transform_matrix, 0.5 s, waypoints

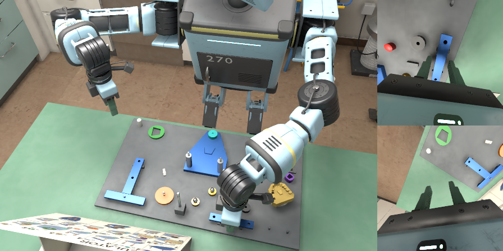R 411 -343 1084, 0 0 -100, 71 70 0, 43. L 634 79 928, 0 0 -100, 100 -1 0, 40. Base. Camera 1042 96 1843, -61 -18 -77, -23 97 -5
right matrix: -0.702 0.712 0.004 0.411 0.712 0.702 0.002 -0.343 -0.001 0.005 -1.000 1.084; gripper: 0.043
left matrix: 0.014 1.000 0.000 0.634 1.000 -0.014 -0.001 0.079 -0.001 0.001 -1.000 0.928; gripper: 0.040
base: 0.000 0.000 0.000

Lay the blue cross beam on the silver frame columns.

right matrix: -0.701 0.713 -0.007 0.411 0.713 0.701 0.006 -0.343 0.009 -0.001 -1.000 1.084
left matrix: 0.006 1.000 0.003 0.634 1.000 -0.006 0.011 0.079 0.011 0.003 -1.000 0.928; gripper: 0.015
